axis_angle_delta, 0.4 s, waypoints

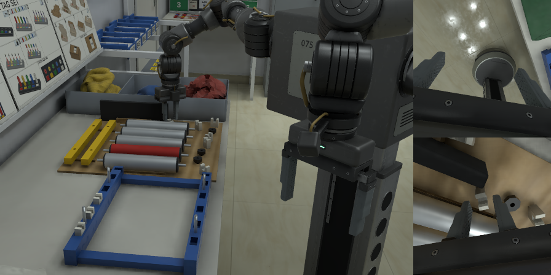R 37 -713 56, 0 0 -100, -98 20 0, 34. L 564 288 333, 0 0 -100, 0 -100 0, 110. Base. Camera 1097 598 691, -64 -66 -39, -73 68 3

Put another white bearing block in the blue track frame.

right position: 0.0 0.0 -1.8; rotation: -0.72 -0.18 0.67 0.1
left position: 0.0 0.0 0.0
base: 0.0 0.0 0.0
